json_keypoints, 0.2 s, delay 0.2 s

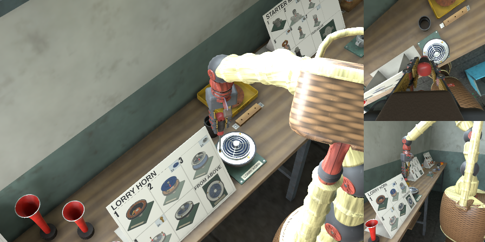R 522 163 248, 0 2 -100, -11 -99 -2, 30. Base. Camera -312 505 1552, 56 -14 -82, -34 -94 -7
{"arm": {"points": [522.8, 159.7, 367.8, 525.1, 187.6, 248.4, 519.4, 137.8, 247.2]}, "base": [0.0, 0.0, 0.000]}

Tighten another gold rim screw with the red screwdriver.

{"arm": {"points": [523.1, 160.0, 366.0, 528.8, 171.2, 246.2, 515.8, 155.5, 245.9]}, "base": [-0.1, -0.2, 0.000]}
